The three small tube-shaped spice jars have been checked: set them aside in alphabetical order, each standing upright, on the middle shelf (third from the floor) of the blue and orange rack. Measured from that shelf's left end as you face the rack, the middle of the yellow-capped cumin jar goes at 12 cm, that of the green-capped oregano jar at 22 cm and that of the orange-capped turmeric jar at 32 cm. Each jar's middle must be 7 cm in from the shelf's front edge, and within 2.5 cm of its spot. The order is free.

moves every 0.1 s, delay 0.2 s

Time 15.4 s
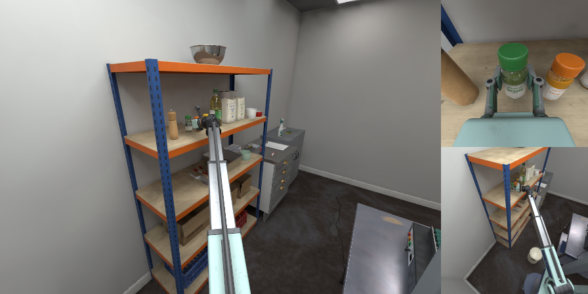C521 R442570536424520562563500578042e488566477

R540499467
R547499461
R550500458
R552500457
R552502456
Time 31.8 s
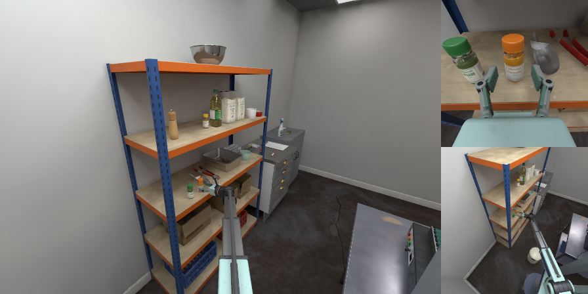C521 R471678516424519562563500578066e514663456

R532448474
R524439481500502500500
R518435486500504500500
R513433491501508500500
R511431494501510501500
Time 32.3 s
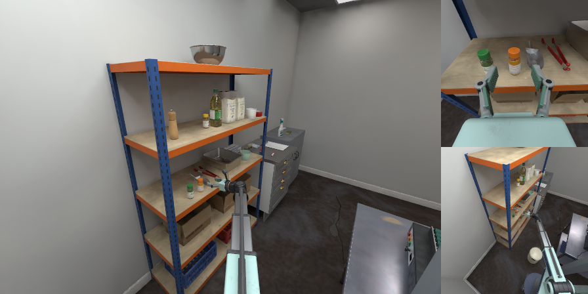C521 R484656505425520563564500577066e525644445

R508430496501513501500
R505430498501514501500
R504430499501515501500
R503429500501516501492
R503429500501516501500
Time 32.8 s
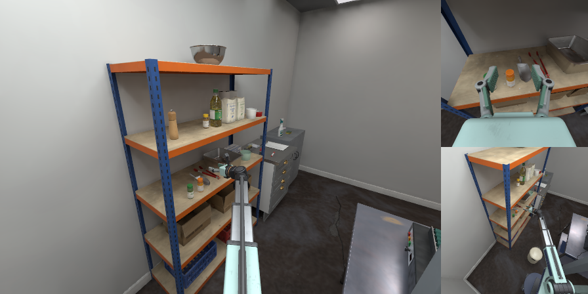C521 R488624504439519577578500562066e521618436

R502429500502516501500
R503429500502516501500
R502430501502515501500
R501430506501515501500
R499432513501513501500
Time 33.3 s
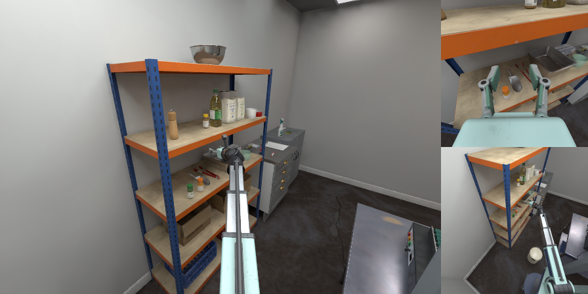C521 R489593504458517589591500542058e513593429

R495437525501511500500
R491445536501509500500
R487459549
R484474558
R482488564
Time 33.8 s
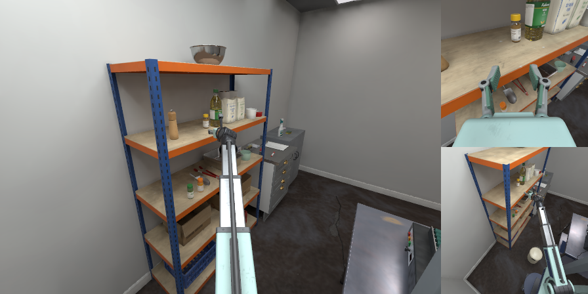C521 R486571515471516594595500530058e504570438

R481498566
R481503565
R481505562
R485505553
R488503541
